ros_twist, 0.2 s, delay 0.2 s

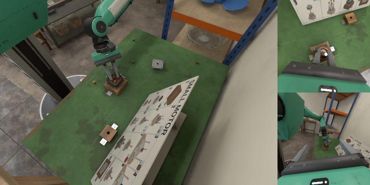R 323 -309 329, 14 99 -7, 90 -10 42, 110. L 487 94 83, 43 -24 -87, -50 -87 0, 21. Base. Camera 795 -177 617, -27 42 -87, 84 54 0

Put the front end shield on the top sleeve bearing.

right_twist: {linear: {x: 0.000, y: 0.000, z: 0.000}, angular: {x: 0.00, y: 0.00, z: 0.00}}
right_gripper: {position: 0.110}
left_twist: {linear: {x: 0.002, y: -0.003, z: 0.159}, angular: {x: 0.00, y: 0.00, z: 0.00}}
left_gripper: {position: 0.021}
cmd_vel: {linear: {x: 0.000, y: 0.000}, angular: {z: 0.00}}
